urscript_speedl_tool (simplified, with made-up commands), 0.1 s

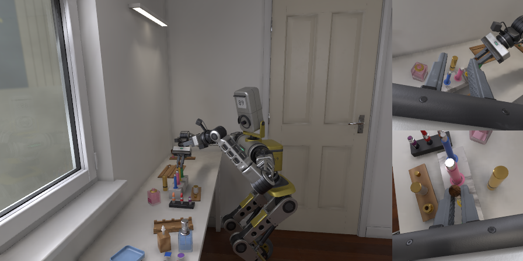R -115 534 1486, -16 74 -65, -97 -1 23, 11. L -49 342 1290, -68 36 64, 69 0 73, 32. Base. Camera 678, -1 21 98, 100 3 0

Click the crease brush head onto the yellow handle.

right: speedl(in_tool([0.003, 0.001, -0.004, 0.00, 0.00, 0.00]), a=5)
right: rq_move(254)
left: speedl(in_tool([0.000, 0.000, 0.000, 0.00, 0.00, 0.00]), a=5)
left: rq_move(180)
set_base([0.000, 0.000, 0.00])
